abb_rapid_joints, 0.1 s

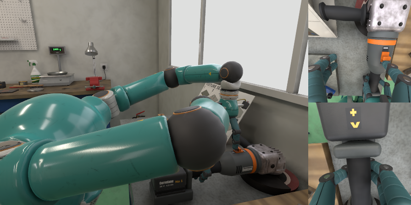R joints 134 32 -87 91 -75 82 157, 463 72 56, 2 -1 -100, -32 95 -2, 3, tips 0 -15 143, 12 6 145, -12 5 146. L joints 129 64 -78 88 -74 98 -18, 559 175 148, -1 0 -100, 32 -95 0, 108, tips 0 63 145, 12 -62 146, -12 -62 147. Torso joints 339. Base. Camera 381 -490 455, -11 96 -26, 99 11 -1
T_ROB_R: MoveAbsJ [134.2,31.9,-87.4,91.0,-75.4,81.7,157.1], vmax, fine, tool0;
T_ROB_R: g_MoveTo 2.6;
T_ROB_R: Set_thumb [0.0,-14.6,142.8];
T_ROB_R: Set_index [11.5,5.7,144.6];
T_ROB_R: Set_middle [-11.5,4.6,145.6];
T_ROB_L: MoveAbsJ [128.8,64.4,-77.6,88.1,-74.0,97.9,-17.8], vmax, fine, tool0;
T_ROB_L: g_MoveTo 107.7;
T_ROB_L: Set_thumb [0.0,63.1,145.3];
T_ROB_L: Set_index [11.5,-61.6,146.4];
T_ROB_L: Set_middle [-11.5,-61.9,146.9];
Set_torso [339.2];
Set_base [0.0,0.0,0.0];

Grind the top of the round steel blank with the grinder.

T_ROB_R: MoveAbsJ [134.5,31.9,-87.2,90.9,-75.1,81.9,157.2], vmax, fine, tool0;
T_ROB_R: g_MoveTo 0.0;
T_ROB_R: Set_thumb [0.0,3.9,134.6];
T_ROB_R: Set_index [11.5,-8.5,137.2];
T_ROB_R: Set_middle [-11.5,-14.0,136.8];
T_ROB_L: MoveAbsJ [128.7,64.0,-77.7,86.3,-74.5,98.0,-19.0], vmax, fine, tool0;
T_ROB_L: g_MoveTo 108.1;
T_ROB_L: Set_thumb [0.0,63.6,144.9];
T_ROB_L: Set_index [11.5,-61.9,147.0];
T_ROB_L: Set_middle [-11.5,-62.2,146.9];
Set_base [0.0,0.1,0.0];
